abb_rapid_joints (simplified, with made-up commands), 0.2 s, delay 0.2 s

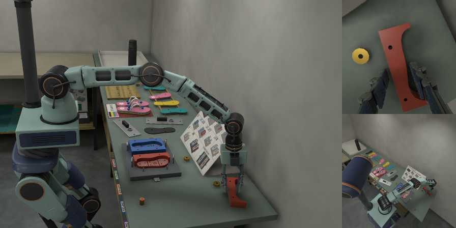R joints 16 76 -21 45 25 55 75, 680 -288 771, 11 -5 -99, 94 -31 12, 43. Torso joints 351. Base. Camera 96 -1235 1559, 28 87 -41, 96 -27 8
MoveAbsJ [15.9,75.6,-21.3,45.2,24.6,55.4,74.8], v10, fine, tool0;
g_MoveTo 43.4;
Set_torso [351.1];
Set_base [0.0,0.0,0.0];

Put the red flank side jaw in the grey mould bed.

g_MoveTo 17.4;
Set_base [0.0,0.2,0.0];
